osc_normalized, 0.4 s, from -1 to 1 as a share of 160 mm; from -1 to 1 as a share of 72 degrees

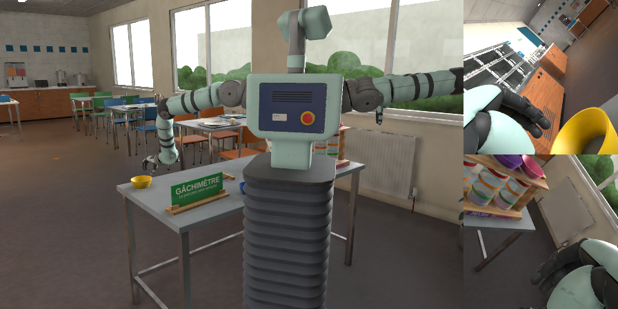R 414 -339 372, 0 0 -100, 100 0 0, 26, tips 13 21 104, 18 59 105, 3 59 105. L 227 768 99, 13 46 -88, -24 -85 -48, 31, tips 13 -18 105, 17 -61 106, 3 -61 105. Base. Camera -1268 -149 621, 93 29 -25, 29 -96 -1

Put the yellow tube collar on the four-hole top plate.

[0.001, 0.000, 0.000, 0.000, 0.000, 0.000, 0.36, 0.000, 0.000, 0.000, 0.000, 0.000, 0.000, 0.000, 0.000, 0.000, 0.038, -0.011, -0.190, 0.000, 0.000, 0.000, 0.36, 0.001, -0.006, 0.000, 0.000, 0.007, 0.000, 0.000, 0.006, 0.000, 0.002, -0.001, 0.000]
